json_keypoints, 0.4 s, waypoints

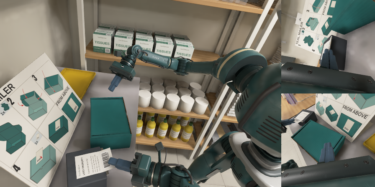R 546 -333 138, 53 59 -61, 75 -66 1, 0. L 556 -1 82, 87 -46 -16, -20 -4 -98, 0. Base. Camera 595 320 590, -22 -78 -58, -97 18 13
{"right": {"points": [482.0, -403.5, 211.4, 538.2, -326.2, 138.1, 553.1, -339.5, 138.3]}, "left": {"points": [451.9, 54.7, 102.0, 554.3, -1.4, 72.5, 558.4, -0.6, 92.4]}, "base": [0.0, 0.0, 0.000]}

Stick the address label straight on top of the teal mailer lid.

{"right": {"points": [482.1, -403.7, 211.3, 538.3, -326.3, 138.1, 553.2, -339.6, 138.2]}, "left": {"points": [449.9, 55.0, 111.1, 551.6, -1.3, 78.9, 556.7, -0.3, 102.0]}, "base": [0.1, -0.2, 0.000]}
